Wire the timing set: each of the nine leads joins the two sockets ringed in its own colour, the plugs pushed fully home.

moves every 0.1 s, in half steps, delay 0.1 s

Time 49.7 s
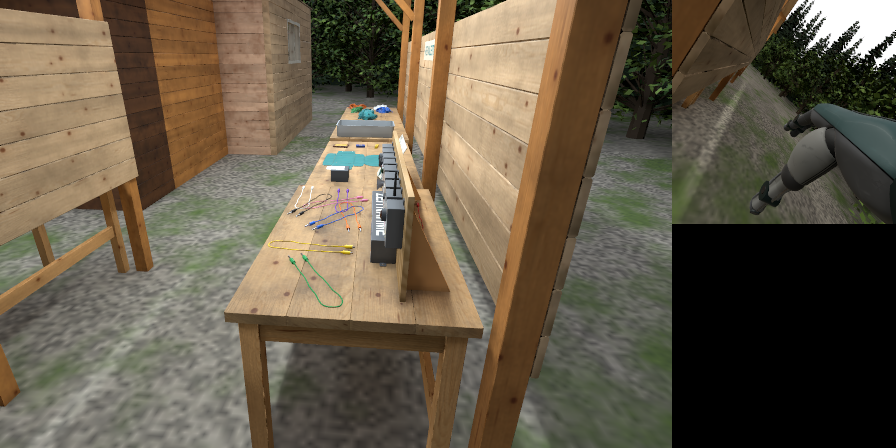C523 R685639371513588545534453581096t515488623i521606624m504606625e693543381

hold
Rm500498500
Ri498500500m500481499
Ri496500500m500456485
Ri495500500m501446462
Rm502460457
Ri498500500m502484470
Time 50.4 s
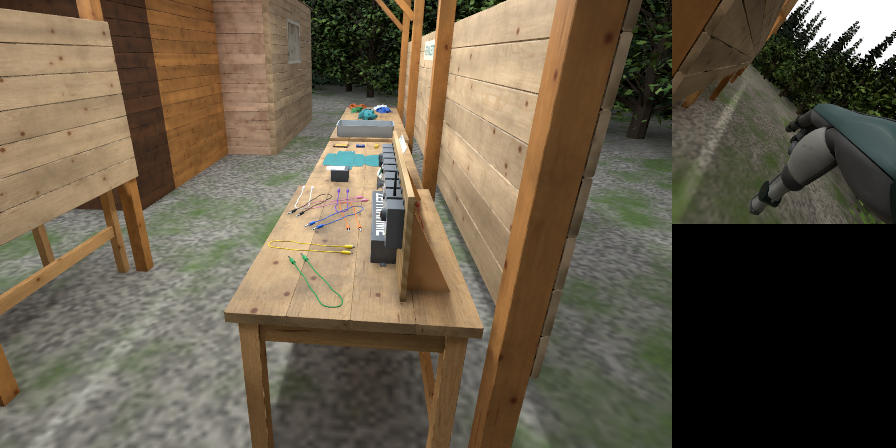C523 R685639371513588545534453581072t515488623i516604624m505545585e693543381

Rm501496488
Rm500499494
Rm500500495
B500500503
B500500510
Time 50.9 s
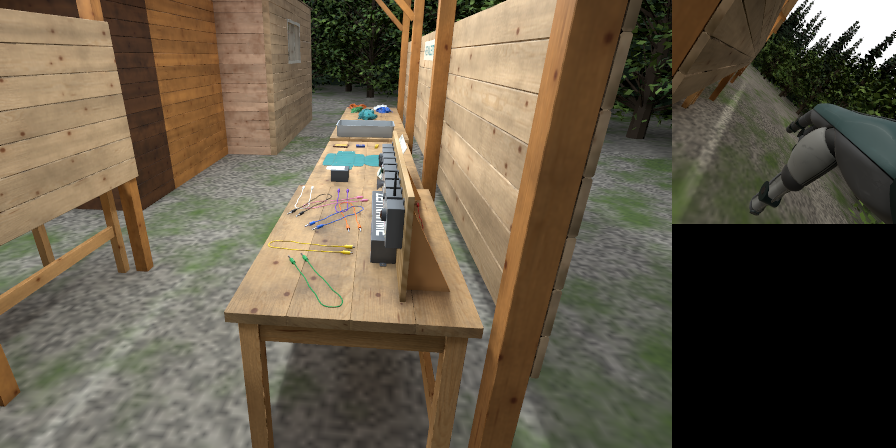C523 R685639371513588545534453582072t515488623i516606624m506544574e693543381

B500500520
B500500530
B500500540
B500500549
B500500558
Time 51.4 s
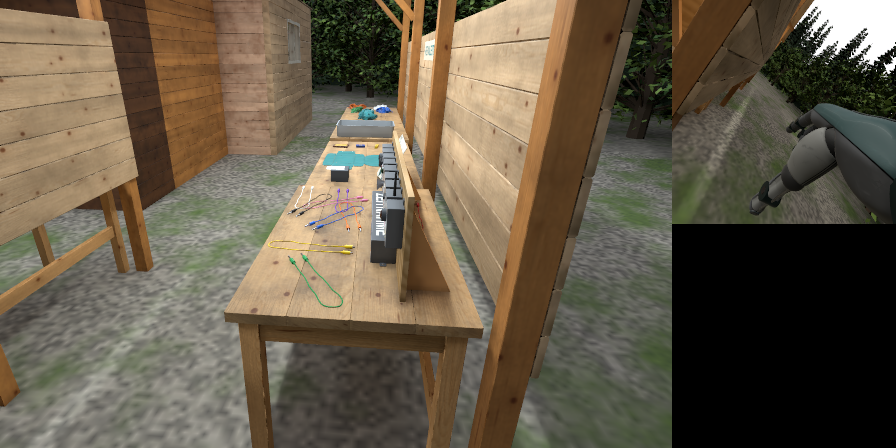C523 R674639373507588547523453585072t515488623i516606624m506544574e682543384

R497500500 B500500565
B500500571
B500500576
R500500500500500500500 B500500580
B500500584
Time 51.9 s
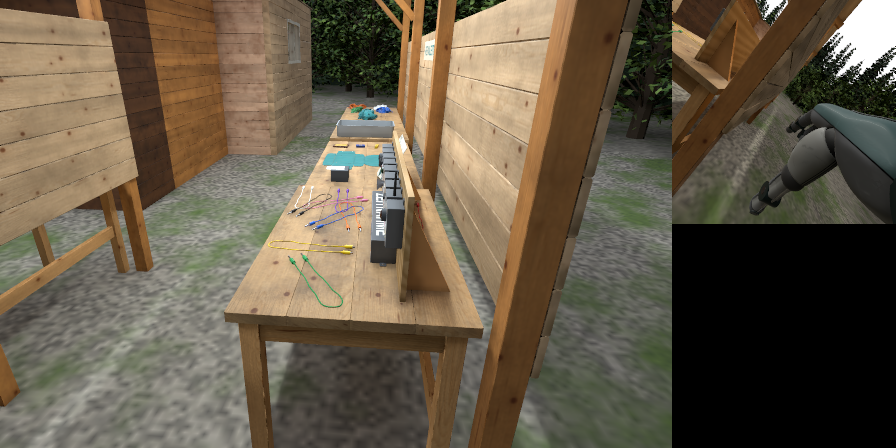C523 R651639371494588547499453588072t515488623i516606624m506544574e657543384

B500500585
B500500586
B500500584
B500500582
B500500580
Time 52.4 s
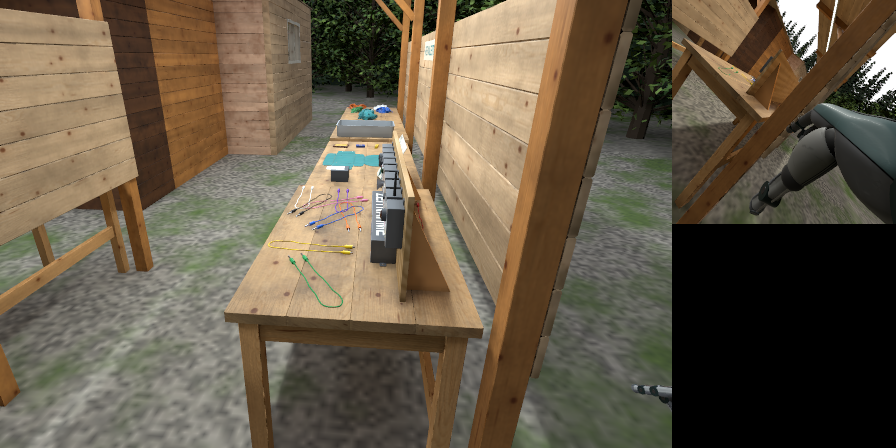C523 R629639363482588544475453585072t515488623i516606624m506544574e629543377

B500500576
B500500569
B500500562
B500500554
B500500546
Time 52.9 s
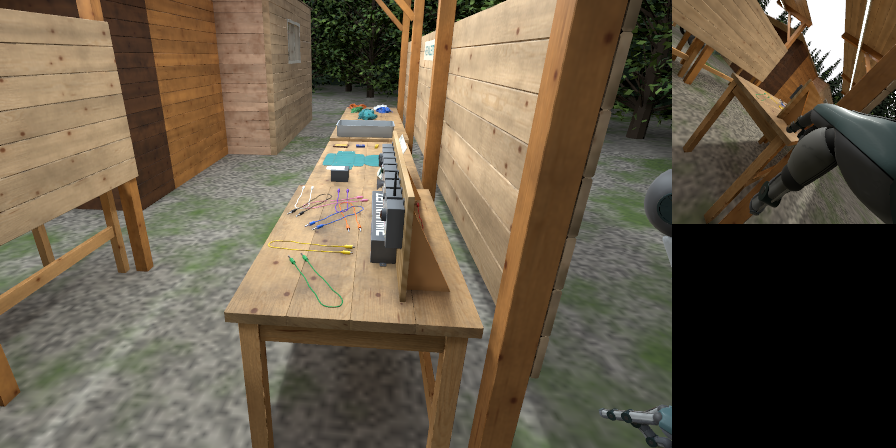C523 R612639352472588538456453576072t515488623i516606624m506544574e609543365

B500500537
B500500528
R501500501 B500500518
hold
B502500501
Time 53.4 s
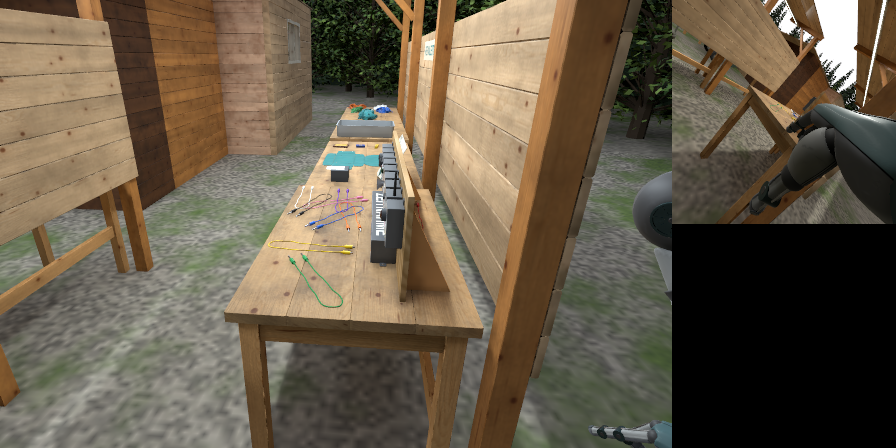C523 R607639347468588535449453572072t515488623i516606624m506544574e603543359

R500500500500500500500 B505500499
B510500499
B514500500
B519500500
B522500500
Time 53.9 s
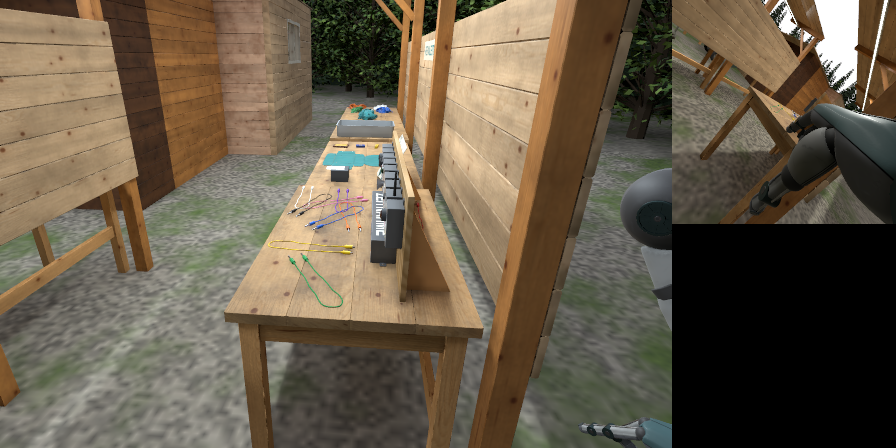C523 R602639349468588535449453572072t515488623i516606624m506544574e598543361

B526500500
B530500500
B535500500
B538500500
R499500501 B542500500
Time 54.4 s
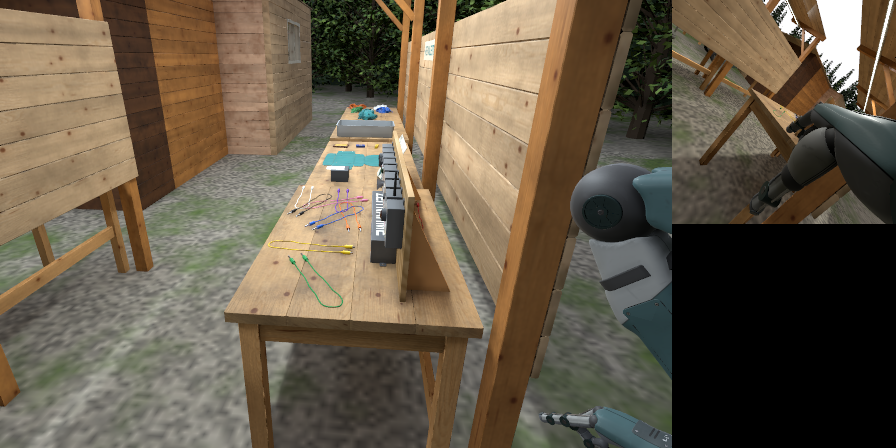C523 R585639355468588535449453572072t515488623i516606624m506544574e582543367

B545500500
B549500501
B552500501
B555500500
B558500500
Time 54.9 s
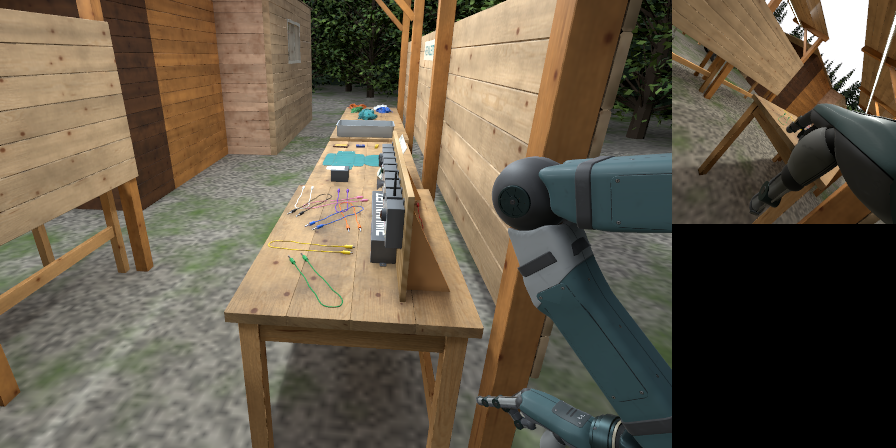C523 R560639364469588535449453572072t515488623i516606624m506544574e558542375

B561500500
B564500501
B566500500
B568500500
B570500500
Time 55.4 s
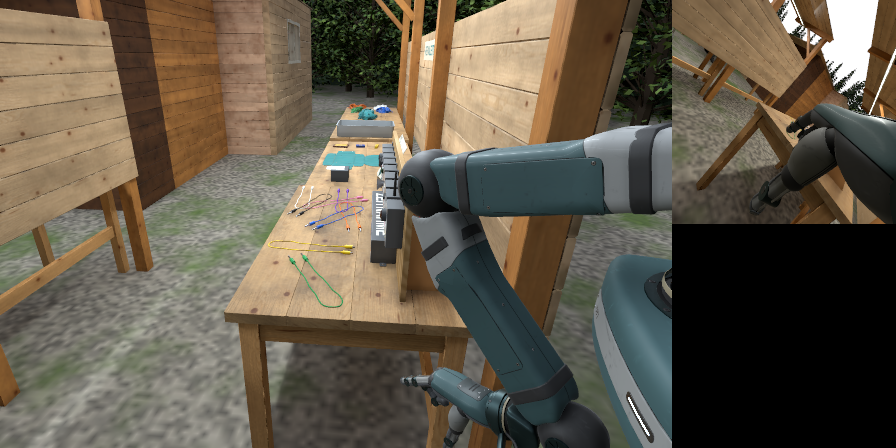C523 R528639375468588535449453572072t515488623i516606624m506544574e527542386

B572500501
B574500501
B576500501
B578500500
B579500500
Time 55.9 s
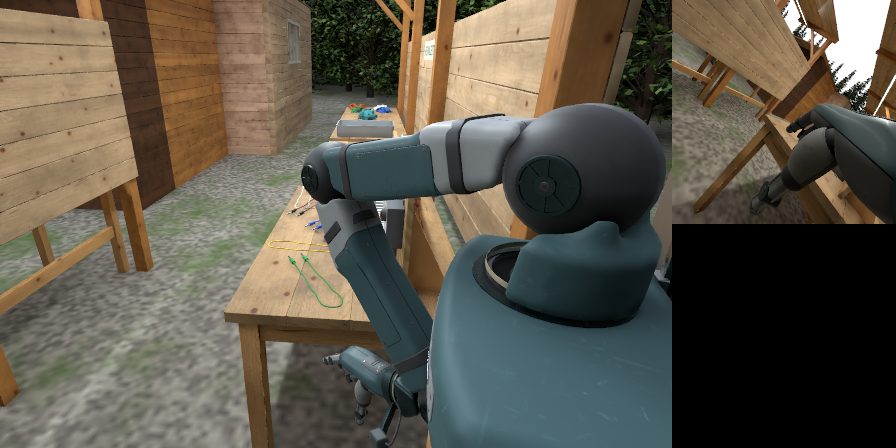C523 R495639387468588535449453572072t515488623i516606624m506544574e491542399

B579500500
B580500501
B580500501
B581500500
B580500500
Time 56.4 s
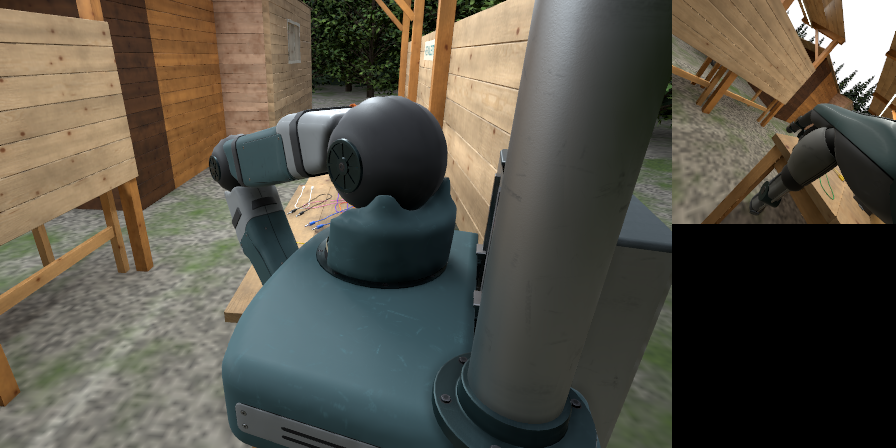C523 R452639402468588535449453572072t515488623i516606624m506544574e452542413

B580500500
B580500501
B579500501
B578500501
B577500500
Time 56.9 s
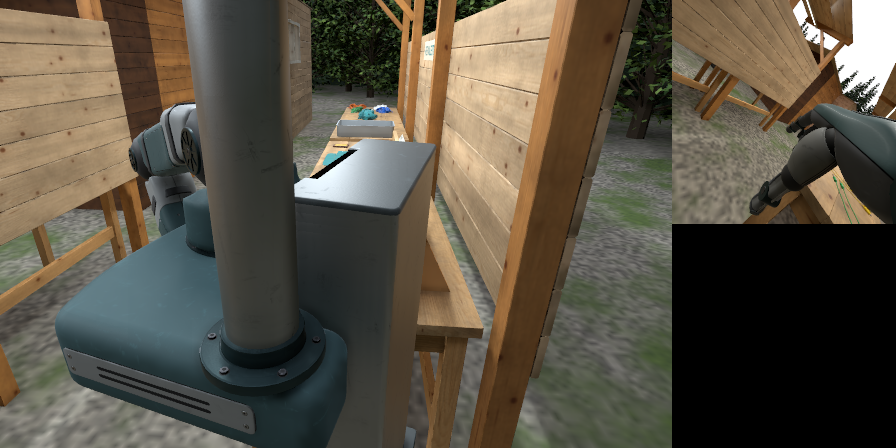C523 R414639416468588535449453572072t515488623i516606624m506544574e413542427

B576500500
B575500500
B573500500
B571500500
B569500501
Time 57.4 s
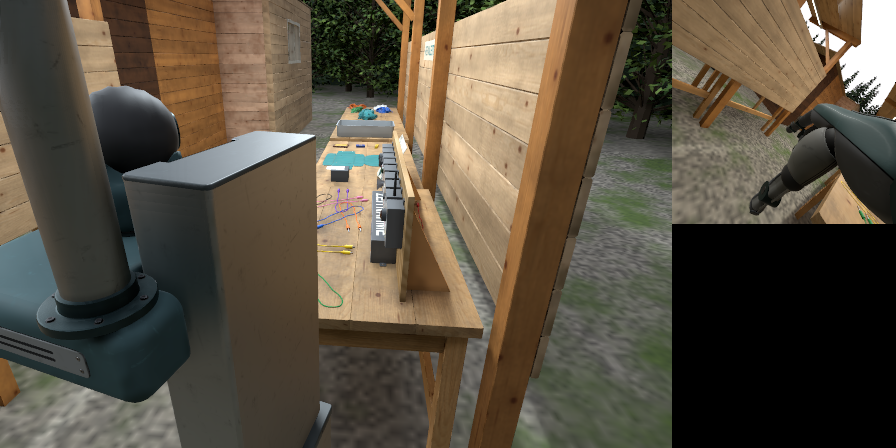C523 R378639428468588535449453572072t515488623i516606624m506544574e377542439

B567500501
B564500501
B561500500
B558500500
B555500500
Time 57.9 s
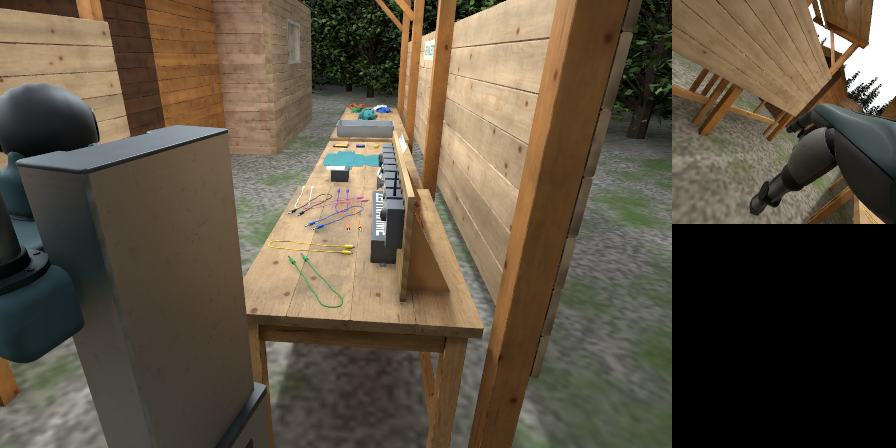C523 R348639439468588535449453572072t515488623i516606624m506544574e346542450

B552500500
B549500500
B545500500
B542500501
B539500500
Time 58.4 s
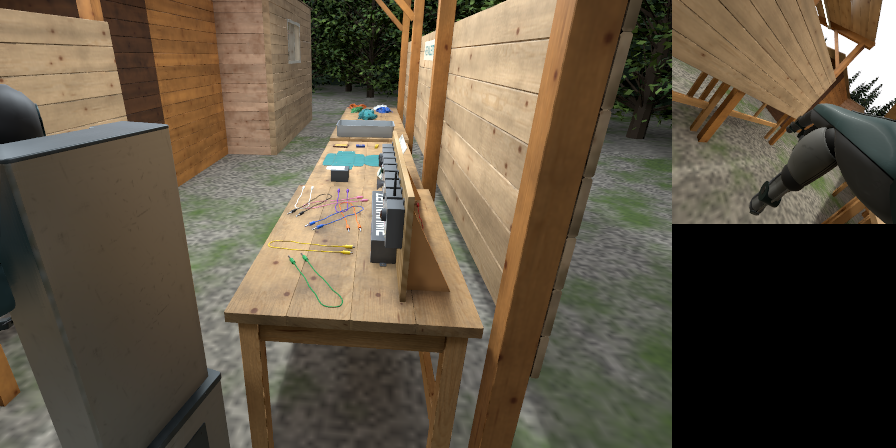C523 R325639447468588535448453572072t515488623i516606624m506544574e323542458

B535500500
B531500500
B527500500
B522500500
B518500500
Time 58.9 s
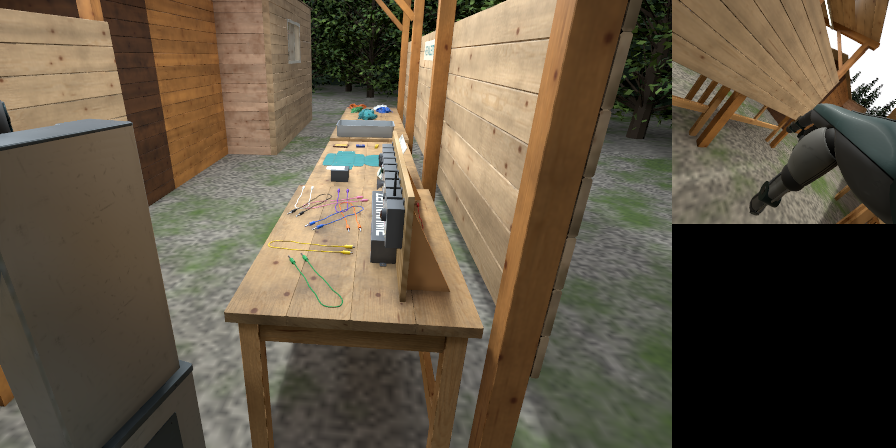C523 R312639451468588535448453572072t515488623i516606624m506544574e308542463

B515500500
B511500500
B506500500
hold
hold
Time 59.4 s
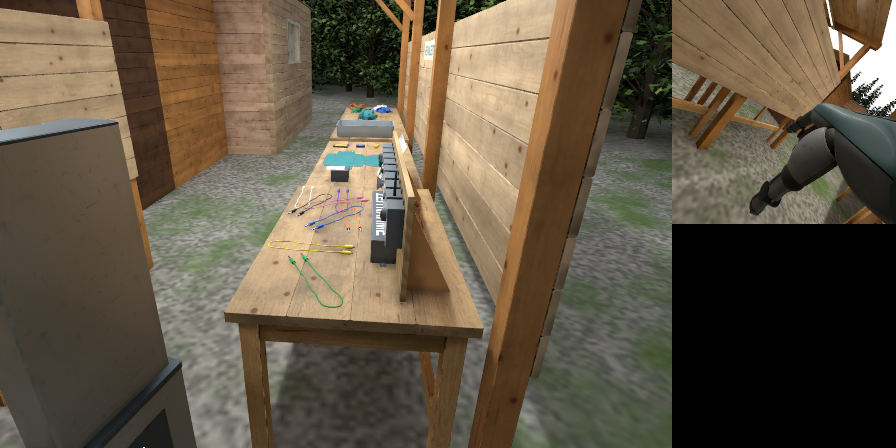C523 R308639453468588535448453572072t515488623i516606624m506544574e304542465

hold
hold
hold
B501500499
B504500495
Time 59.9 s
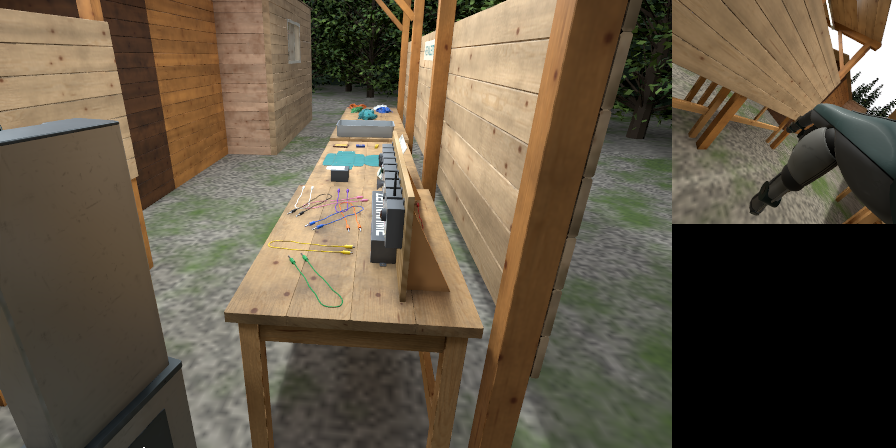C523 R308639453468588535449453572072t515488623i516606624m506544574e304542465

B508500491
B512500486
B516500481
B520500476
B524499472
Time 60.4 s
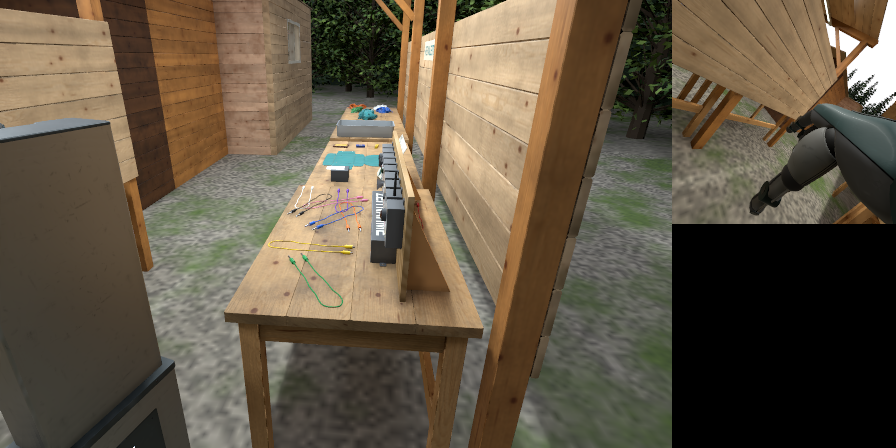C523 R305639458470588537452453574072t515488623i516606624m506544574e302543471

B528499468
B532499464
B535499461
B539498455
R501500501 B542498451
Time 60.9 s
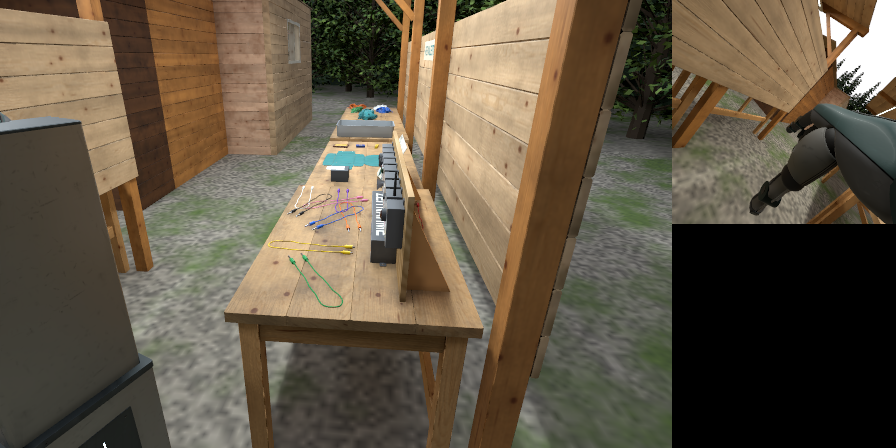C523 R299639473475588540463453580072t515488623i516606624m506544574e297542486

B546498448
B549498445
B552497440
B555497436
B557496435
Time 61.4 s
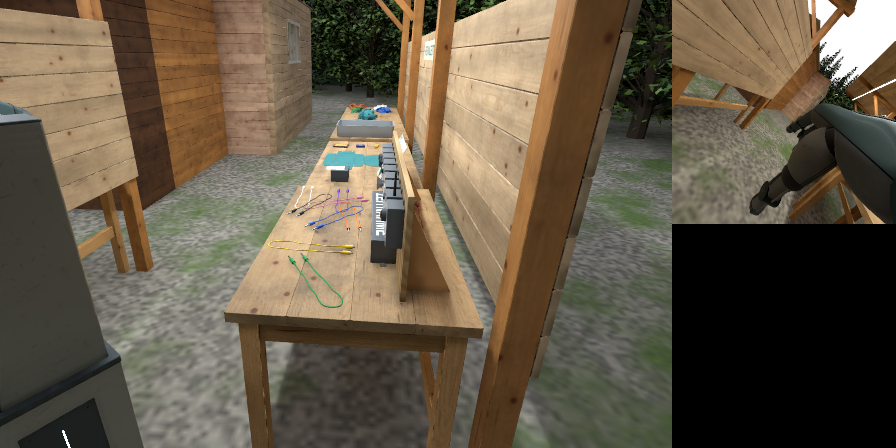C523 R293639499485588545482453586072t515488623i516606624m506544574e294543510

B560496431
B563496428
B565495427
B568495423
B569495421
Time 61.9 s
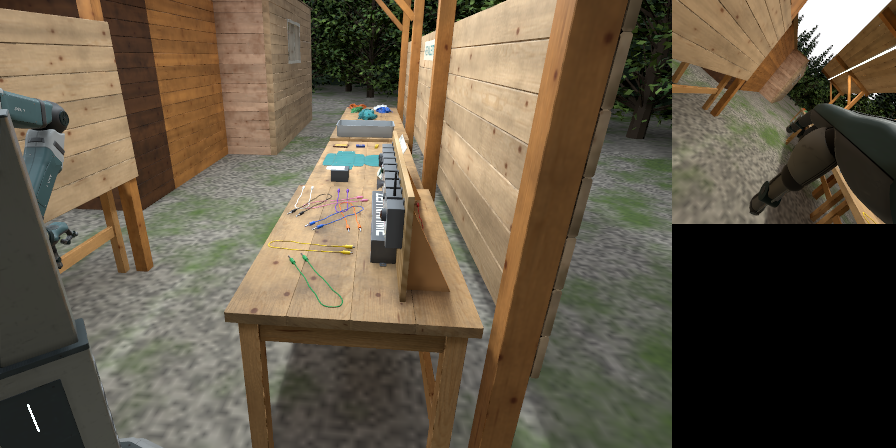C523 R294639528497588547503453588072t515488623i516606624m506544574e298543540

B571494420
B573494416
B575494416
B576494415
B577493411
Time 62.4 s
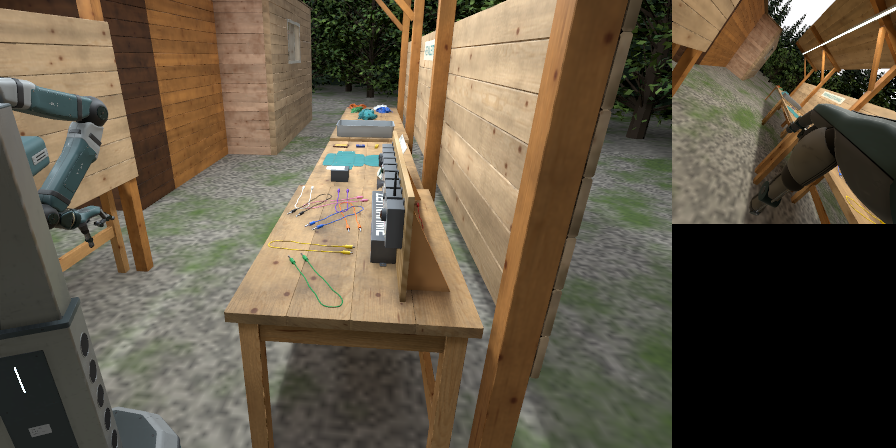C523 R303639562511588546530453583072t515488623i516606624m506544574e311543573

B578493410
B579493411
R503500500 B580493411
B579492410
B580492409
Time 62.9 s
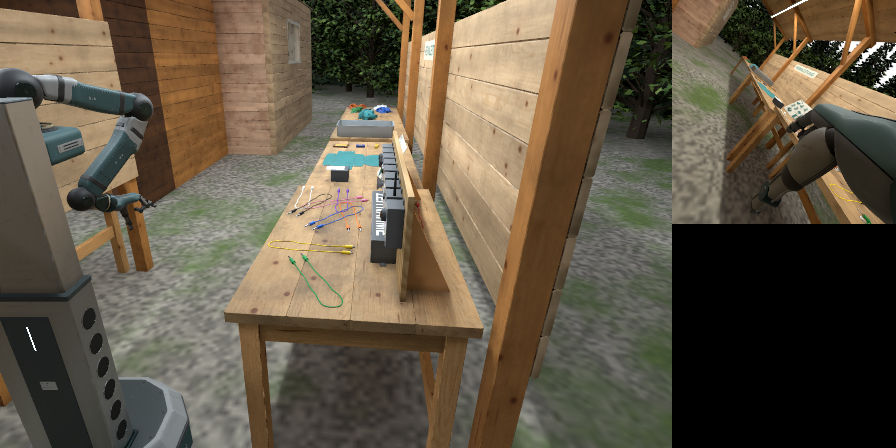C523 R325639594525588540555453569072t515488623i516606624m506544574e336542602

B579492411
B580493412
R503500500500500500500 B579493412
B578493413
R501500499 B577493412
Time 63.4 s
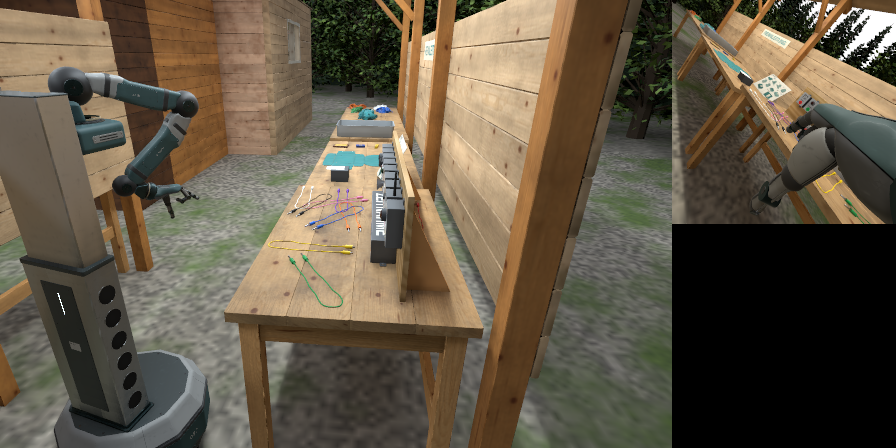C523 R361639619538588528576453544072t515488623i516606624m506544574e370542621

B576493416
B575493418
B574494420
B572494422
B571494423
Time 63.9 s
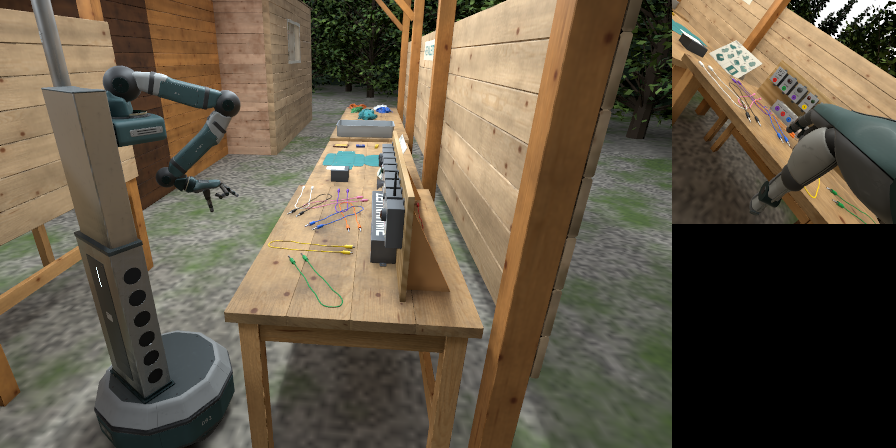C523 R396639629545588515586453519072t515488623i516606624m506544574e405542628

B569495425
B566495430
B564496431
B562496433
B559496437
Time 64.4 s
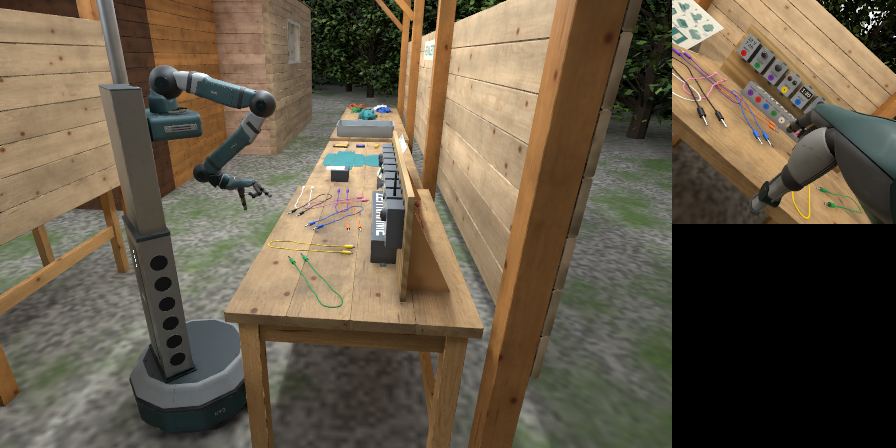C523 R428639629547588503588453495072t515488623i516606624m506544574e437542626

B556497439
B553497444
B550497447
B547498449
R500500500 B544498455
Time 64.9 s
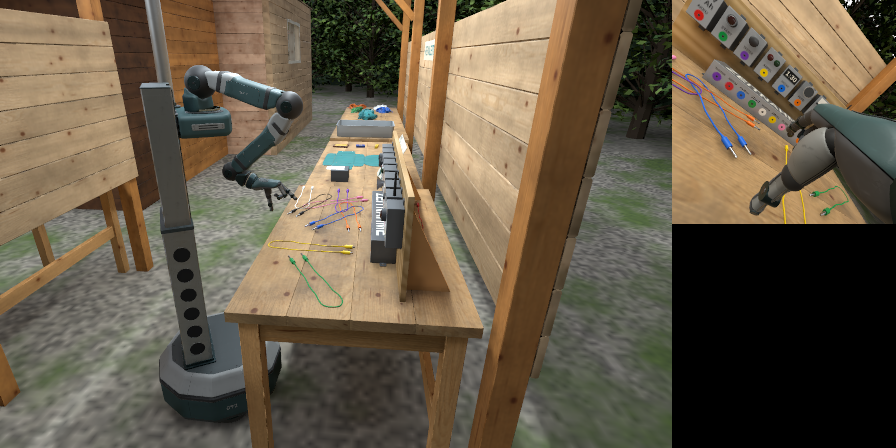C523 R450639623547588493586453478072t515488623i516606624m506544574e462542617

B540498458
B537499461
B533499466
B530499469
B526500473
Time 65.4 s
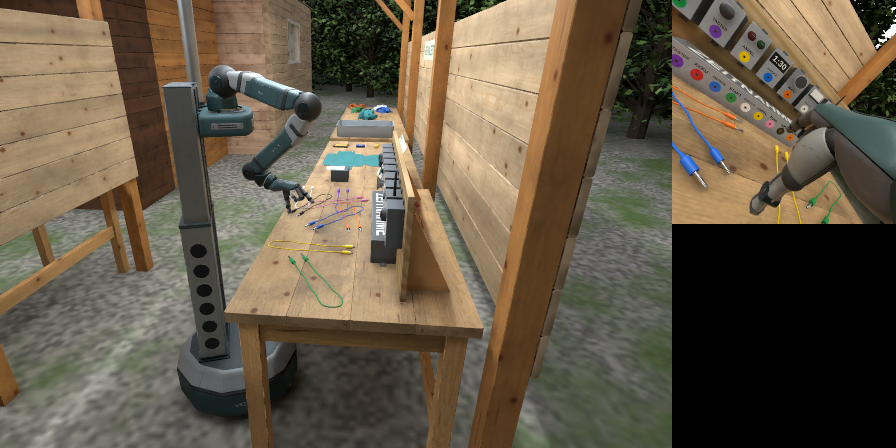C523 R467639616545588486581453466072t515488623i516606624m506544574e477542608

B523500478
B519500481
B515500483
R499500501 B510500488
B507500491
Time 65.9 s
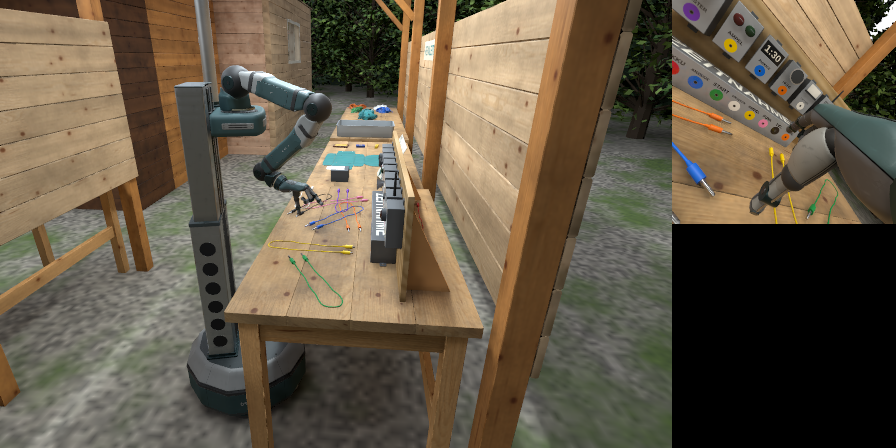C523 R475639613544588484579453460072t515488623i516606624m506544574e484543604

hold
R500500500500500500500
hold
hold
R514502520500490503500t500510501i500490501 B500500500
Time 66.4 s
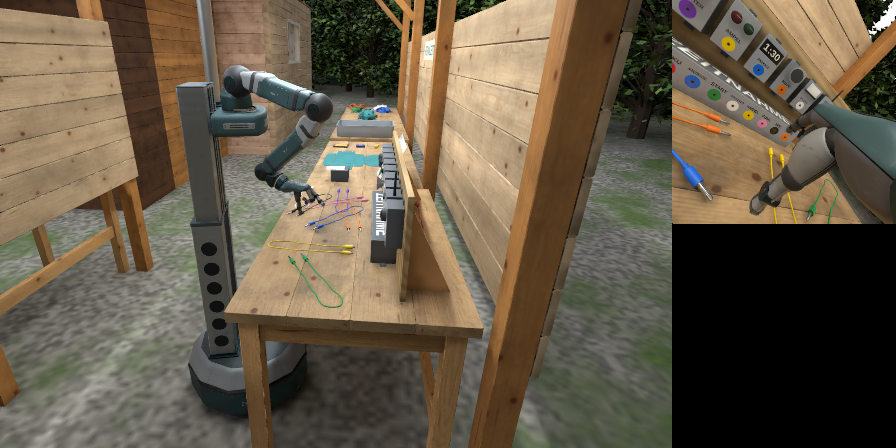C523 R475639612544588484579453460072t515488623i516606624m506544574e485543604

R531506546502478507500t500512501i500489501
R544506574502466510500t500513500i500487499
R547506595502458513500t500510496i499487489
R542506609501454514500t500511490i500485483
R535504617501454514500t501512484i501489486
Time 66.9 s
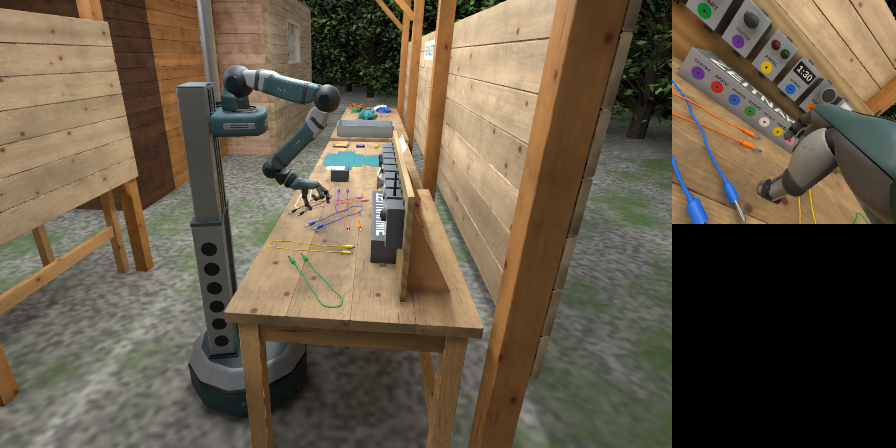C523 R485641635538593499592462489037t516510618i515579611m506544574e493534627

R526504622501454514500t501510486i502490493
R520506625499454513500t501512492i502490498
R513510627498456514500t501510497i501494499
R509512628498456514500t501509499i501495500
R505514627497458513500t499500499i500498499
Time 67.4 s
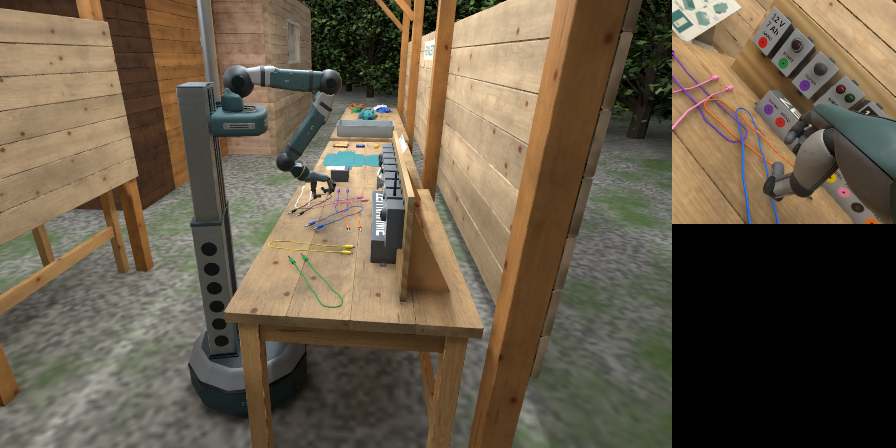C523 R489643663526596509593473523017t517524607i517569607m506544574e491523660

R505516627494460513500t500506497i501490496m500500498
R503518626494464513500t500501500i500499500m500499500
R502518627494466513500t501502501m500500501
R503520629494468513500t500503500i500497500m500500501
R506520629494470510500t501511496i502488495m500500497
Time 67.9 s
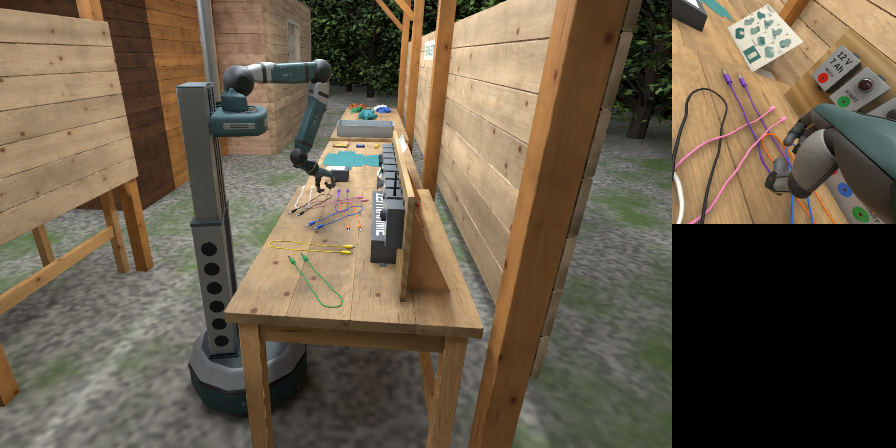C523 R490649699511599508582486556008t517530606i518563606m506543574e480515684

R512526625492474509500t500499500i500502501m500500501
R514528622491476510500t500496502m500500501
R517530617491480510500
R515526607492484509500t500498501
R512522589495488506500
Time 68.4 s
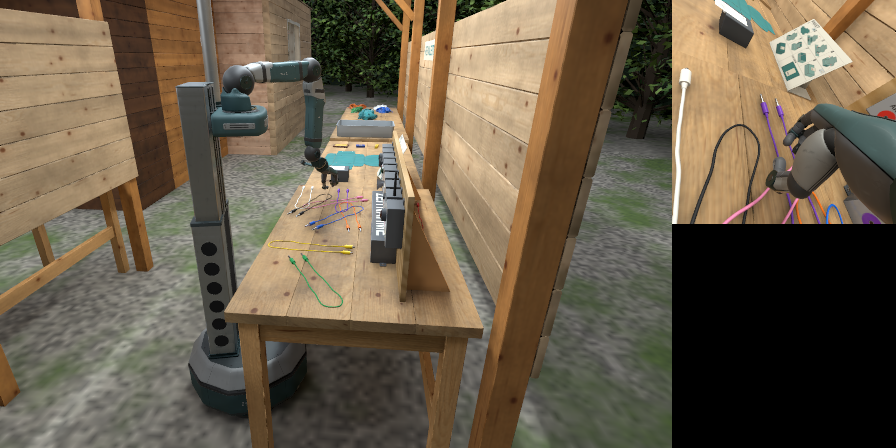C523 R494656725502600502572497570012t517528607i518566608m506543574e470516697

R507516565496490504500
R504508535
hold
hold
hold
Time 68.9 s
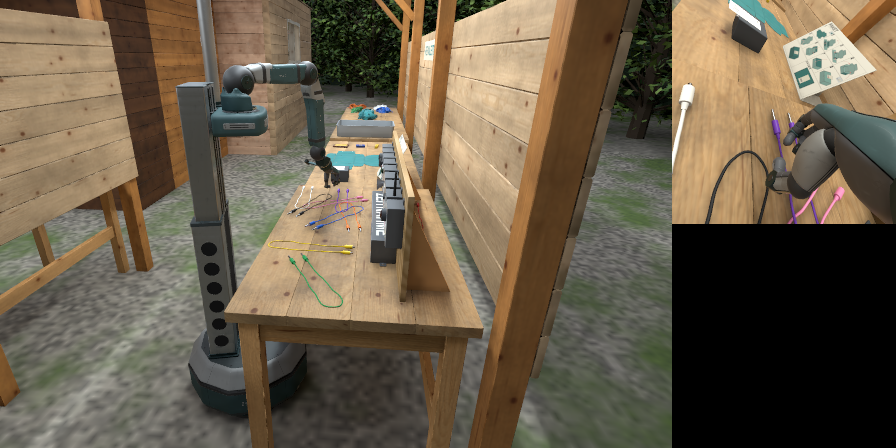C523 R495658734500600500569500573012t518528606i518566608m506543574e467518699

R500500500
R499502501t500502500i500498500
R491516508500498500500t500506498i500495498m500500499
R482530511500496500500t500503500i500497500m500500501
R480534514500494500500t501507497i501493497m500500499
R481532512t500499501i500500501m500500501
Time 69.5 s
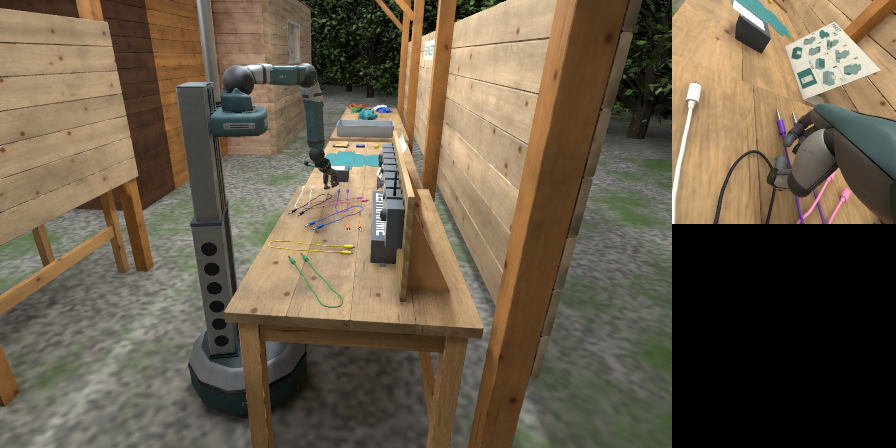C523 R493662735500600500567500574006t518532606i518563607m506543574e466523701

R489526509500496500500t500503498i501495498m500500499
R496524502t500497502i500502502m500500501
R500522500t500498501
R499520499
R500512500
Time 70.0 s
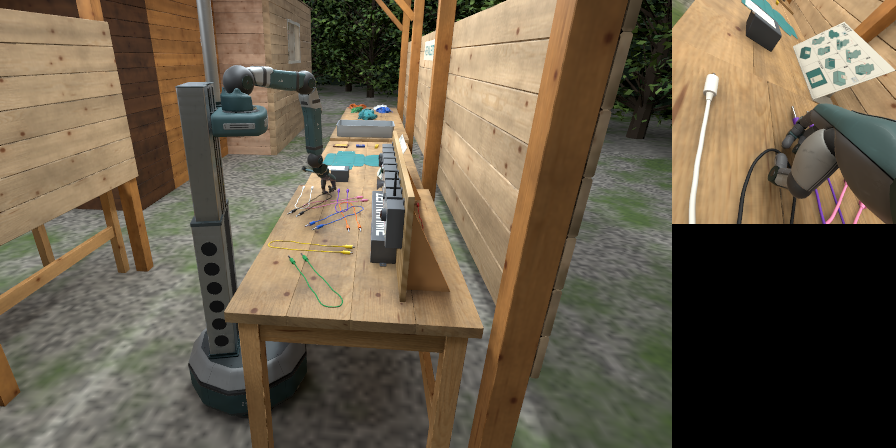C523 R491669737500600500566500575006t518532606i518562608m506543574e465529702

hold
R499502499i499501500
hold
hold
R500504500
hold
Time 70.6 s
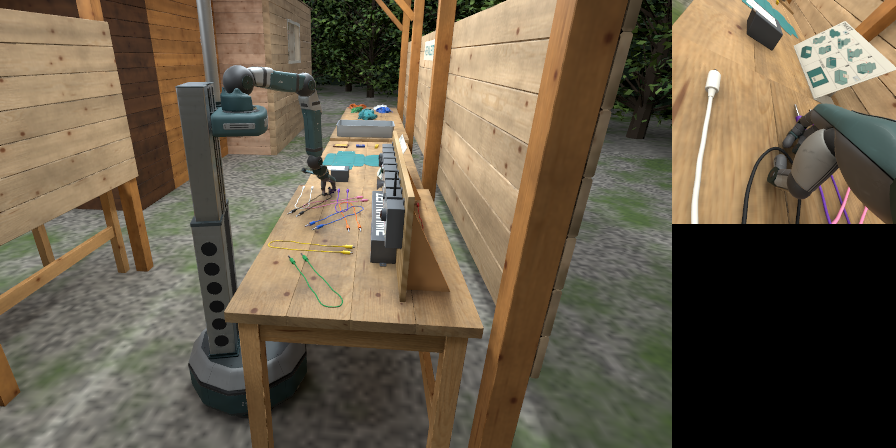C523 R491669737500600500566500575006t518532606i518562607m506543574e465530702

hold
Rt500504500i500497501
Ri500496501
hold
Rt500502500i501496500
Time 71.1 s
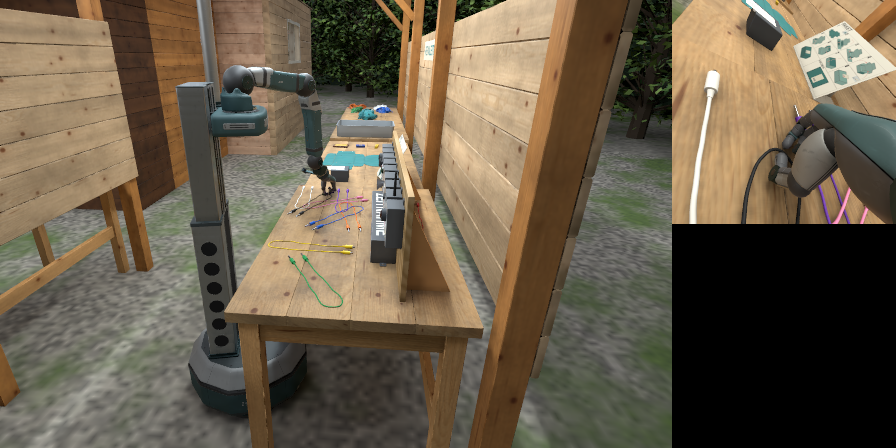C523 R491669737500600500566499575001t518535606i518559607m506543574e465530702

Ri501496500
Rt500502501i501496501
Rt500497500i500496501
Ri500496501
Ri500496500
Ri500496500
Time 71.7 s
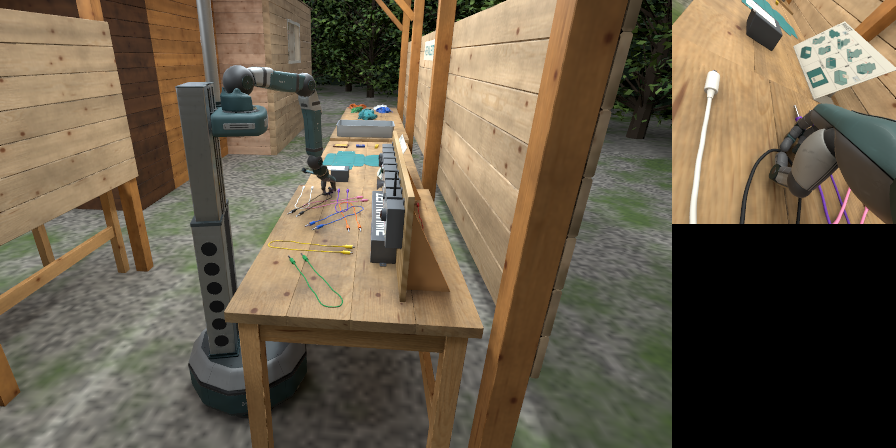C523 R491669737500600500566499575000t518534606i519553607m506543574e465530702

Ri500496500
hold
Rt500501500i500499500
Rt501507498i501496498m500500498
Rt501511495i502492495m500500497
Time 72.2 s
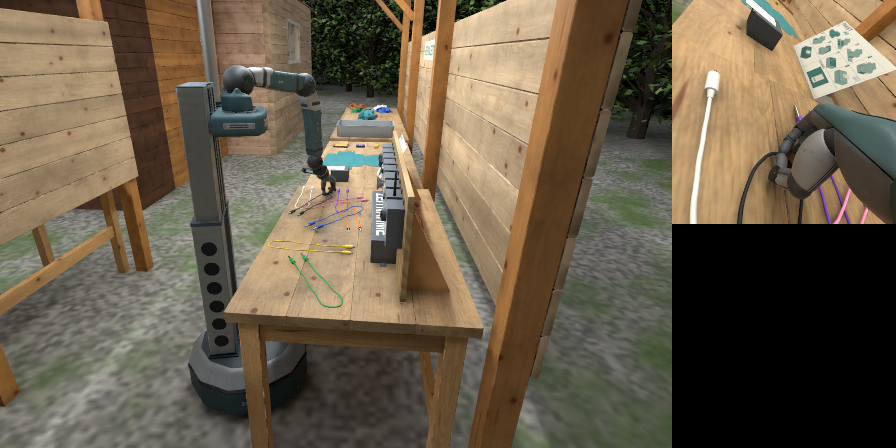C523 R491669737500600500566500575000t518534606i520549607m506543574e465530702

Rt501512494i502491494m500500497
Ri502490494m500500497
Rt501512494m500500497
Rm500500497
Rm500500497
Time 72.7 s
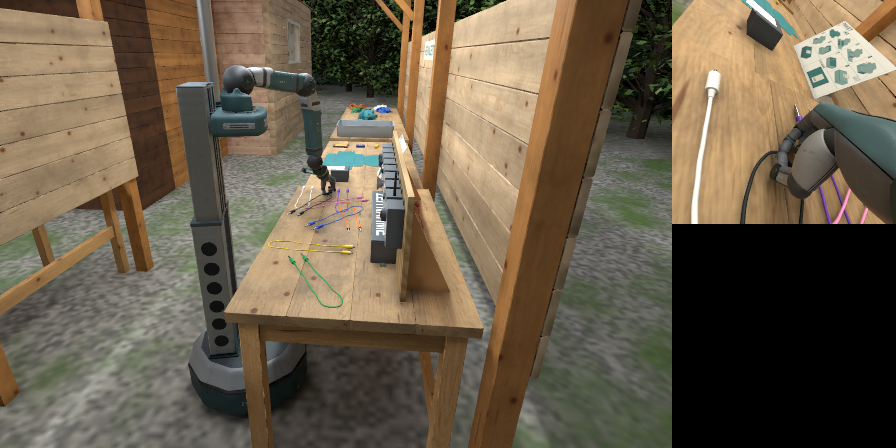C523 R490669737500600500566500575000t518536606i520549607m507543569e465530702

Rm500500497
R500502497m500500497
R500488497m500500497
R500472497
R500452497t501513494i502489493m500501498
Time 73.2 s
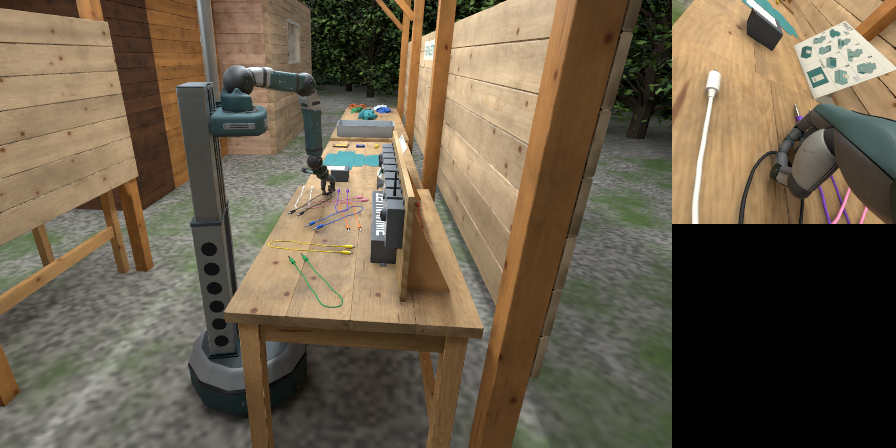C523 R490668737500600500566500575000t518536606i520549607m507544565e465527702

R497440497499500501500
R497440497m500501499
R499450499497500503500t501513493i502488492
R499470499
R500488500i502488491
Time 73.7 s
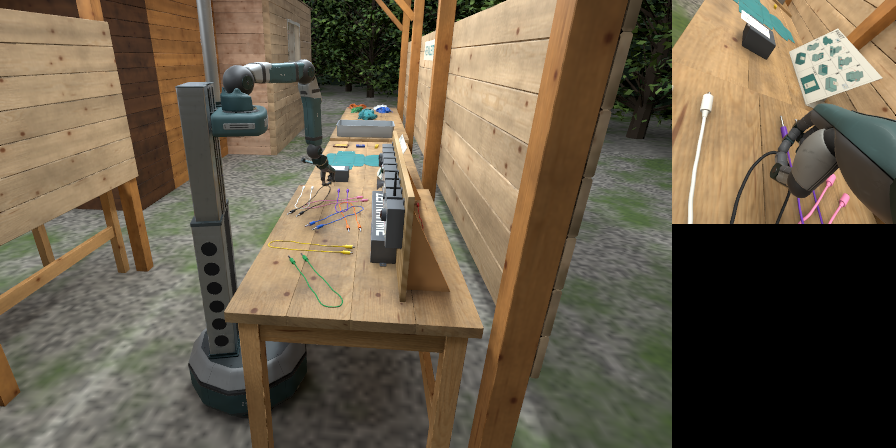C523 R490655736499600499566501575000t518536607i520549608m507545563e465514702

R500498500
Rt501514492
hold
hold
R498472493
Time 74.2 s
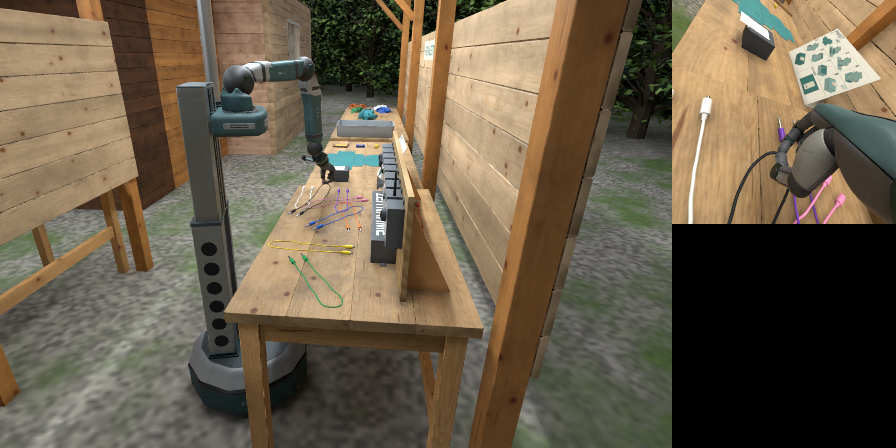C523 R490654736499600499566502575000t518536607i520549608m507545563e465514702

R495442488
R492420482500502500500
R492414479
R492410479
R492408479
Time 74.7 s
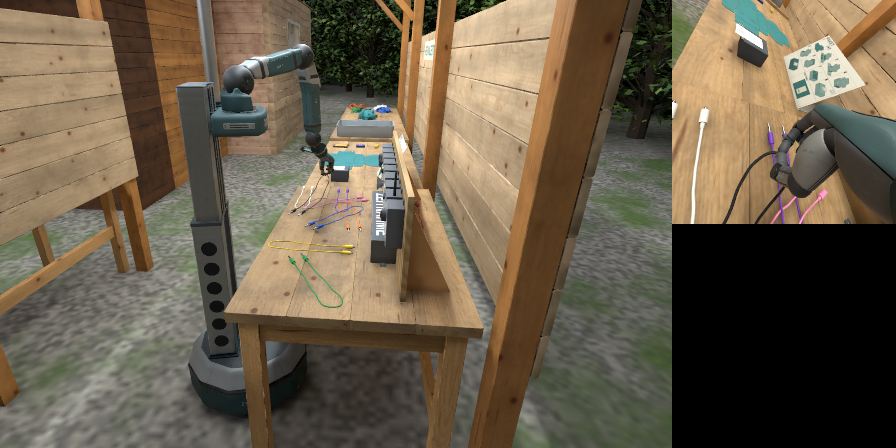C523 R488635732499600499566501575000t518536607i520549608m507545563e462495698

R495408482500502500500
R496408483
R498408485499502501500
R497408482499502501500
R497412479500504500500
